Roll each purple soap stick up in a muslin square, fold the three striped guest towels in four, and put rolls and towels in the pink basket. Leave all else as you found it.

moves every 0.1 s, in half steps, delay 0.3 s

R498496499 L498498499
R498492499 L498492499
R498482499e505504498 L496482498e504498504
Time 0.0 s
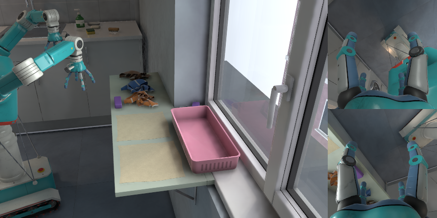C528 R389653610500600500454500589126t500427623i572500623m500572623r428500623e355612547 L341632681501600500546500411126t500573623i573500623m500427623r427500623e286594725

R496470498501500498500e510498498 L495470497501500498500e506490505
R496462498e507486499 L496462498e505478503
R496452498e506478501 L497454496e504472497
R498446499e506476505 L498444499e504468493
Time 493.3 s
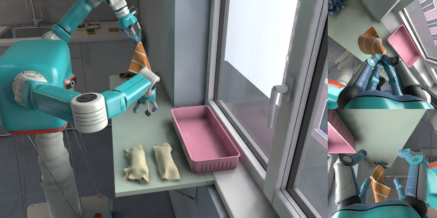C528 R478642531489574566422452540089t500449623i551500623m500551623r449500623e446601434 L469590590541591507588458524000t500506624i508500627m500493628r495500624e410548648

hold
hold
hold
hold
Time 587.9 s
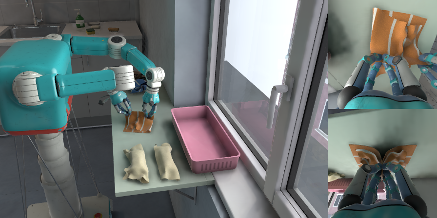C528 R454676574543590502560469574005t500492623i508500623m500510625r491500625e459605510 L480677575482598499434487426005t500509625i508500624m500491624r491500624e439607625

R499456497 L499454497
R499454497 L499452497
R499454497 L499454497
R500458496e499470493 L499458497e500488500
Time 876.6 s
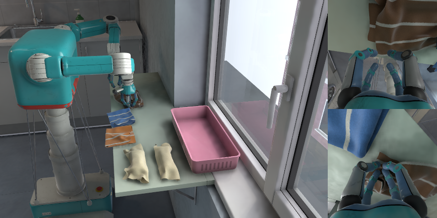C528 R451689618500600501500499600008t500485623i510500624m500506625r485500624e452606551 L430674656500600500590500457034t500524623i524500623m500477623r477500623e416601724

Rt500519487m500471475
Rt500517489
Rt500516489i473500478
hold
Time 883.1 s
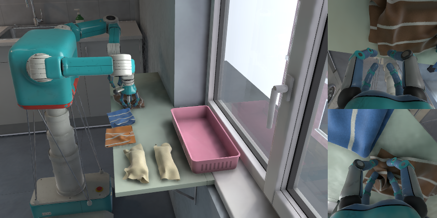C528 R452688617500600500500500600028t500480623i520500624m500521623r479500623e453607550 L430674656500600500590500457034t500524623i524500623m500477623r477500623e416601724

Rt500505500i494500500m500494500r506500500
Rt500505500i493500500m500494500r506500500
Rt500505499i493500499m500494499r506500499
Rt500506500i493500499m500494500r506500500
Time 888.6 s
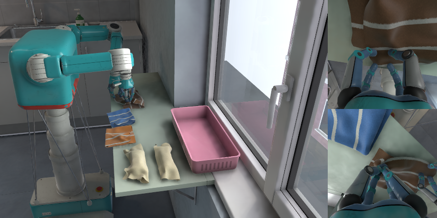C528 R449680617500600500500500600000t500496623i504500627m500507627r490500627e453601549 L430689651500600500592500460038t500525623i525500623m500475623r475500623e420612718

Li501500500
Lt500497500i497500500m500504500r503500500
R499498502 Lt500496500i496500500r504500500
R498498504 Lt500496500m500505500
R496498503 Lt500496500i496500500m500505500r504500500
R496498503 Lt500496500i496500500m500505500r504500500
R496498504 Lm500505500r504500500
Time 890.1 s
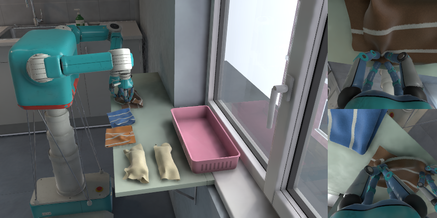C528 R447680619500600500500500600000t500496623i504500627m500507627r490500627e452601551 L430689651500600500592500460014t500515623i515500623m500487624r485500623e420612718

Lt500499499i493500499m500508498r507500499
Li492500499m500504498r503500499
Lt500490496i488500494m500514493r512500494
Lt500479489i474500482m500528481r526500483
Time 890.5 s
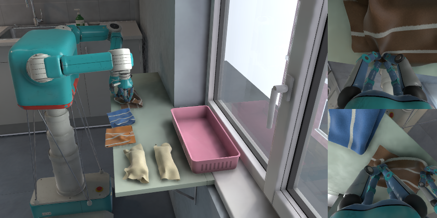C528 R447681619500600500500500600000t500496623i504500627m500507627r490500627e452602551 L430688651500600500592500460009t500511625i512500625m500489625r487500625e420612718

Lt500471480i464500468m500538467r536500469
Lt500471478i463500466m500539464r537500467
L497500501
R498496499 L499496502500498500500
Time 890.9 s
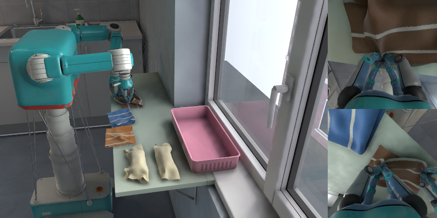C528 R447681619500600500500500600000t500496623i504500627m500507627r490500627e452602551 L430688651500600500592500460006t500510624i510500624m500490625r490500624e420612718

R499494497 L502488501
R497494496 L502480501
R498494495 L502476501i465500467
R498494495 L504474502
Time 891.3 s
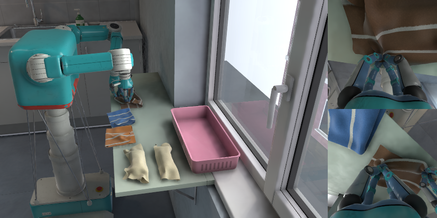C528 R447680619500600500500500600000t500496623i504500627m500507627r490500627e452601551 L430688651500600500592500461004t500509624i508500623m500492624r491500623e420612719

R497494496 L504474500
R497494496 L503476499e502478496
R497494496 L502478501e500480500
R499496497 L502484501
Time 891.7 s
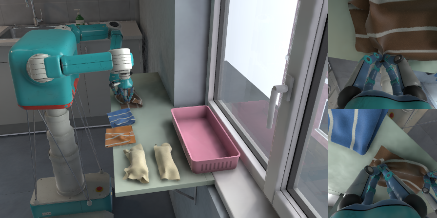C528 R447680618500600500500500600000t500496623i504500627m500507627r490500627e453601550 L431683651500600500592500461004t500509624i508500623m500492624r491500623e420609719

L500490500
R498496499
hold
hold
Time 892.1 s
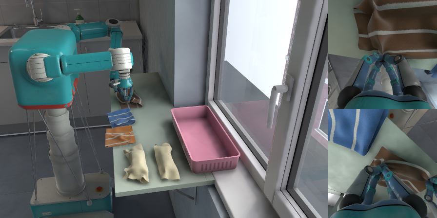C528 R447679618500600500500500600000t500496623i504500627m500507627r490500627e453600550 L432679651500600500592500461004t500509624i508500623m500492624r491500623e420606719

R500486500500502500500 L504486502500502500500
R502474501500504500500 L507474504500504500500
R504462502500506500500 L509462504498504499500
R504452504502508501500 L512452508498504499500
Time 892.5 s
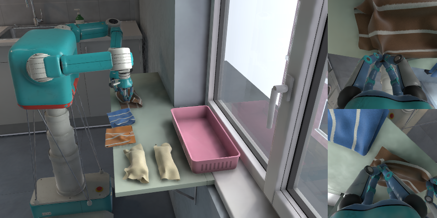C528 R447679618500600500500500600000t500496623i504500627m500507627r490500627e453600549 L432679651500600500592500461004t500509624i508500623m500492624r491500623e420605719

R504448504502508501500 L513448509498504499500
R505450503503508499500 L514450507498506499500
R505450503503508499500 L514450507498506499500
R503450504502508501500 L513448506498504499500
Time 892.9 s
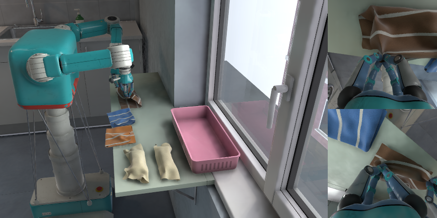C528 R448670618500600501506499600000t500496623i504500627m500507627r490500627e452595548 L435670653500600499591499458004t500509624i508500623m500492624r491500623e418599722

R500448504502508501500e496472496 L510448507498504499500
R498450504502508501500e494468499 L505448507497506501500
R494450504502508501500 L499448506497506501500
R487450503501508503500 L496450504499504502500
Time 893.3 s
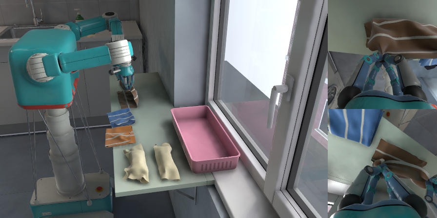C528 R449659619499600503512497599000t500496623i504500627m500507627r490500627e452589547 L438659654501600498589498454003t500509624i508500623m500492624r491500623e416593724

R484448501500510504500 L491450504499504502500
R482448500500510504500 L488448505499506502500
R481448502501508503500 L488448505498506504500e485472508
R480450504501508503500 L488448505498504504500e486474506
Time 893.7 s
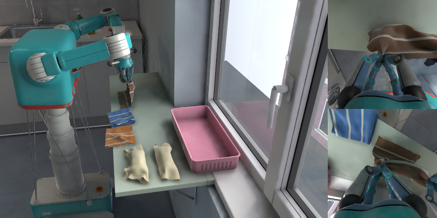C528 R448649620498600504518496598000t500496623i504500627m500507627r490500627e450583546 L438648655500600496587498451003t500509624i508500623m500493624r491500623e413588725

R481450502501508503500 L487450504497504501500e484474505
R481448502503508504500 L487450504497504501500e484476505
R479448501503508504500 L487450504498506504500
R481450502500508504500 L488448505498506504500
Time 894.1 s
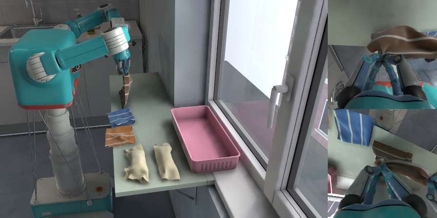C528 R444638620496600505525496597000t500496623i504500627m500507627r490500627e449577545 L435637657498600494585499448003t500509624i508500623m500493624r491500623e409582727

R481450502500508504500 L488448505499504502500
R480450504501508503500 L488452505499504502500
R486460502501506503500 L490462502499504502500
R490474502501504503500 L493472501
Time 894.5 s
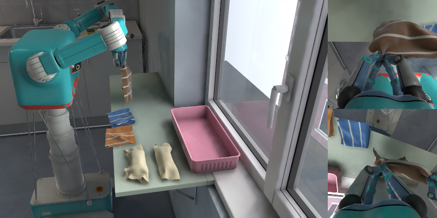C528 R440627621493600506531496595000t500496623i504500627m500507627r490500627e447572545 L433626658496600493583500444003t500509624i508500623m500493623r491500623e406578728

R494486499 L497486501
Re496490498 L497494501
hold
hold
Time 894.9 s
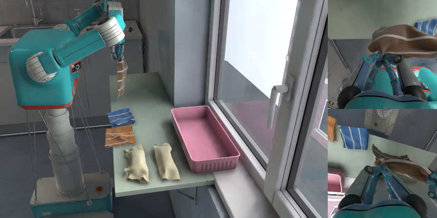C528 R437620621491599507535496594000t500496623i504500627m500506627r490500627e446570545 L431620658495600493582500443003t500509623i508500623m500493623r491500623e405576728

hold
hold
hold
hold
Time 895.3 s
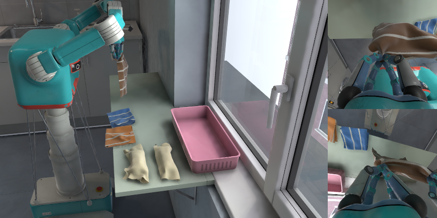C528 R437619621491599507535496594000t500496623i504500627m500506627r490500627e445569545 L431619658495600493582500443003t500509623i508500623m500493623r491500623e405575728

hold
hold
hold
hold
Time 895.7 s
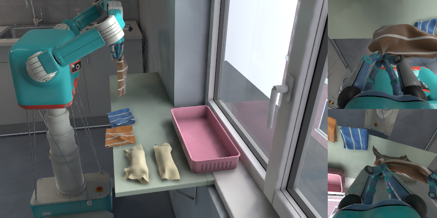C528 R437619621491599507535496594000t500496623i504500627m500506627r490500627e445569545 L431619658494600493582500443003t500509623i508500623m500493623r491500623e405575728

hold
hold
R487498498499502502500 L487500498499500502500
R476502495500502504500 L475502496497500505500
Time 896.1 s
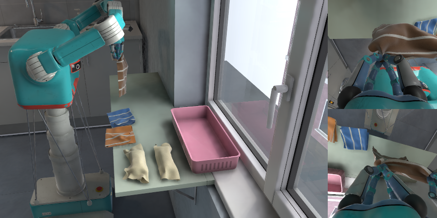C528 R437620621491599507535496594000t500496623i504500627m500506627r490500627e445569545 L431619658494600493582500443003t500509623i508500623m500493623r491500623e405575728

R463504493499500506500 L462504495498500508500
R455506491497500510500 L454504493499500511500
R452506489497500510500 L452506494499500511500m500536466
R453506490499500511500 L453506496497500510500
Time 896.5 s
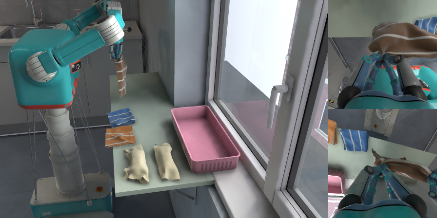C528 R434620620489599507535497593000t500496623i504500627m500506627r490500627e445569544 L428620658492599492582502443003t500509623i508500623m500493623r491500623e404576729

R453508490498500513500 L453508495496500512500
R456512489498500513500 L456512494498500513500
R461520489497500510500 L458518495499500511500
R466526492498500508500 L464524496498500508500
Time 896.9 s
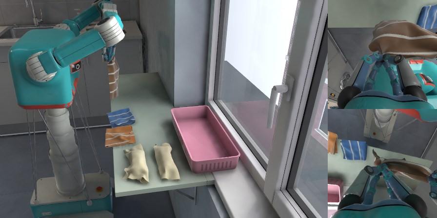C528 R424622618481598506535501594000t500496623i504500627m500506627r490500627e446571544 L417622657484598490582507443003t500509624i508500623m500493623r491500623e403576730

R471532495499500506500e504510502 L470532496498500508500
R478538496499500506500 L477538497499500506500
R486540497 L485540499e504514502
R492544498499500502500 L491542500499502502500
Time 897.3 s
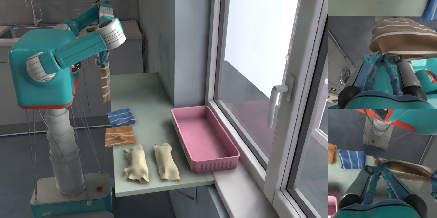C528 R415627617474596504535505594000t500496623i504500627m500506627r490500627e447573544 L409627655477597489581513443003t500509624i508500623m500493623r491500623e403579731

R498542499 L497542501
R507540499 L506540501500500500500
R517534502501500498500 L517534502501500498500
R525530504502500496500 L525528504500500496500
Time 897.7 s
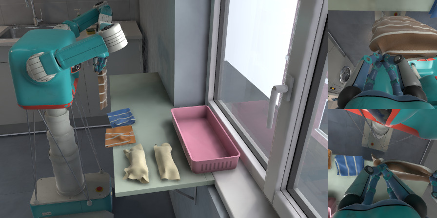C528 R413637616472596504535507593000t500496623i504500627m500507627r490500627e449578545 L406637655474596489580515442003t500509624i508500623m500493623r491500623e405583732

R533522505501500494500 L532524507501500494500
R539518506501500494500 L538518508501500494500
R541516507501500494500 L541516507501500494500
R541516507501500494500 L543516508501500494500
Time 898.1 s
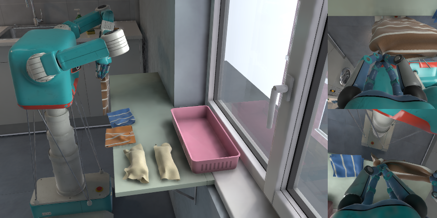C528 R417645617473596505535505593000t500496623i504500627m500507627r490500627e450583545 L411645656476596489580513442003t500509624i508500623m500493623r491500623e406588731

R541516507501500494500 L543516508501500494500
R543516508501500494500 L541516507501500494500
R543514508501500494500e500502504 L541516507502500492500
R541514507501500494500e500502504 L543516508502500492500
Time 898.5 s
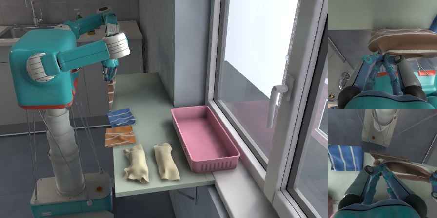C528 R427649619478597505535503594000t500496623i504500627m500507627r490500627e451586545 L421649658480597490581510442003t500509624i508500623m500493623r491500623e408591731

R541514507501500494500 L544514506501500494500
R544516506501500494500 L542514505501500494500e507502495
R544514506501500494500 L541514507501500494500
R541512507501500494500 L543512508501500494500
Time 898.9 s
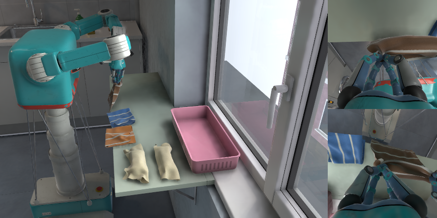C528 R437653620482598506535501594000t500496623i504500627m500507627r490500627e451587546 L431653659485598491581507442003t500509624i508500623m500493623r491500623e410593730

R543512508501500494500 L544512506501500494500
R545512509501500494500 L544512506501500494500
R543510508503500495500 L543512508501500494500
R541510507503500495500 L543512508501500494500
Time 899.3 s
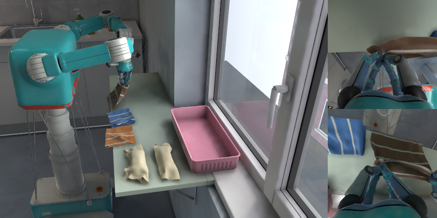C528 R447657622486599506535499594000t500496623i504500627m500507627r490500627e452590548 L441657661489599491582504442003t500509624i508500623m500493623r491500623e412595728

R543512508501500494500 L544512506501500494500
R543512508501500494500 L546510507501500494500
R543510508501500494500e499508515 L545510509501500494500
R544510506e498506517 L543510508501500494500
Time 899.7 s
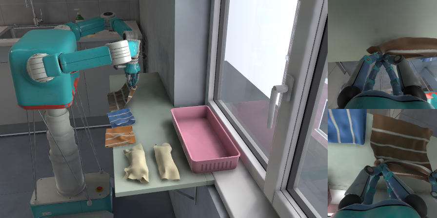C528 R457660624490599507535497594000t500496623i504500627m500507627r490500627e452594550 L451660663493599492582501442003t500509624i508500623m500493623r491500623e414597726

R544510506501500494500 L544510506501500494500
R543512508501500494500 L544512506
R545510509501500494500 L543512508501500494500
R542510510 L541510507501500494500
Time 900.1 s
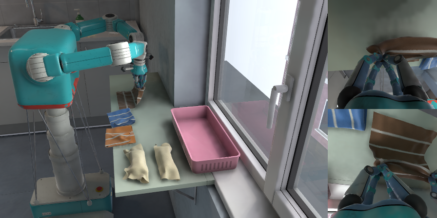C528 R467663625494600508535495594000t500496623i504500627m500507627r490500627e452596553 L461663665497600493582498442003t500509624i508500623m500493623r491500623e417599723

R532506507502500496500 L533506505500500496500
R521504504502500496500 L522504504500500496500
R511500501 L510500503
hold
